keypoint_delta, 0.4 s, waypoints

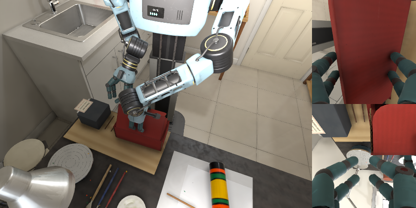R -145 549 494, -40 80 -45, 86 15 -49, 17, tips 18 -17 131, 19 17 131, -19 17 131, -19 -16 131. L -38 630 451, 12 92 38, -28 39 -87, 88, tips 19 52 131, 19 -52 131, -19 -53 131, -19 52 131. Base. Camera 785, 3 76 64, 100 -4 0

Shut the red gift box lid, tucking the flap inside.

R472511439570540522568529539t500500500i500500500m500500500r500500500 L500506499503494511494507486t499501500i500502501m500503501r500500500 B500500500
